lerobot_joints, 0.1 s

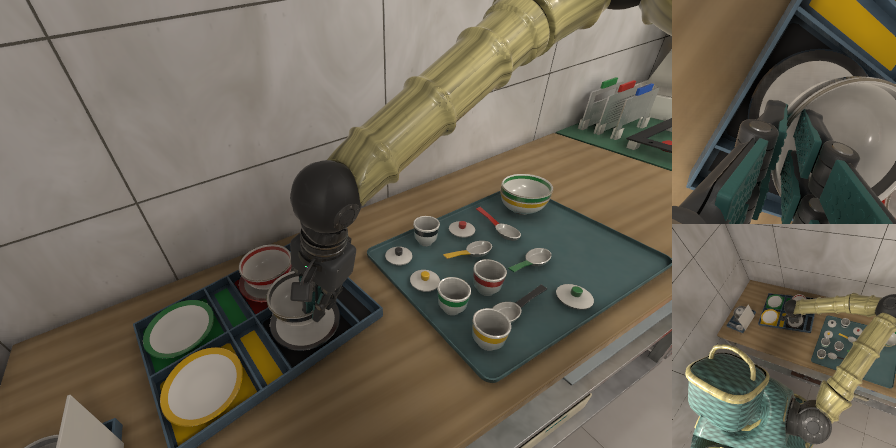R joints 112 30 61 119 85 62 -16, 656 -14 110, 22 5 -97, 94 25 23, 9. Torso joints 673. Base. Camera 299 162 559, 68 -43 -59, -60 -79 -11
{"j1.pos": 112.0, "j2.pos": 30.3, "j3.pos": 60.6, "j4.pos": 119.2, "j5.pos": 84.9, "j6.pos": 61.6, "j7.pos": -16.3, "grip.pos": 8, "t1.pos": 673.1, "forward.pos": 0.0, "left.pos": 0.0, "turn_left.pos": 0.0}

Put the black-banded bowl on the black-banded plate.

{"j1.pos": 111.1, "j2.pos": 30.0, "j3.pos": 59.9, "j4.pos": 118.8, "j5.pos": 83.6, "j6.pos": 60.8, "j7.pos": -15.8, "grip.pos": 0, "t1.pos": 673.2, "forward.pos": 0.0, "left.pos": 0.0, "turn_left.pos": 0.0}
